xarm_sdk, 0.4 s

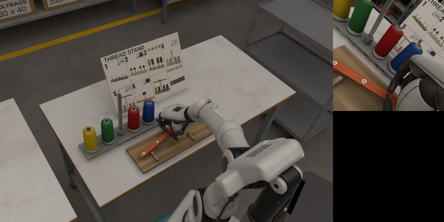R 393 -225 800, 0 0 -100, 99 -14 0, 3, tips 25 50 155, 25 85 156, 9 64 90, -14 61 80, -31 59 72. Base. Camera -15 523 1890, 34 -58 -74, -81 -58 8
arm.set_servo_cartesian([392.9, -225.0, 799.8, 179.7, 0.1, 81.7])
arm.set_gripper_position(21)
arm.move_thumb(24.8, 49.7, 154.5)
arm.move_index(25.3, 85.0, 155.9)
arm.move_middle(9.3, 63.7, 89.6)
arm.move_ring(-14.4, 61.3, 79.6)
arm.move_little(-31.2, 59.3, 72.3)
base.move(0.0, 0.0, 0.0)

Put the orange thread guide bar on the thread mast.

arm.set_servo_cartesian([399.3, -227.1, 838.1, 179.8, 0.0, 81.7])
arm.set_gripper_position(0)
arm.move_thumb(26.7, 64.8, 147.0)
arm.move_index(28.3, 70.8, 148.5)
arm.move_middle(9.4, 63.7, 89.5)
arm.move_ring(-14.9, 61.9, 79.2)
arm.move_little(-30.7, 59.3, 72.3)
base.move(0.1, -0.2, 0.0)
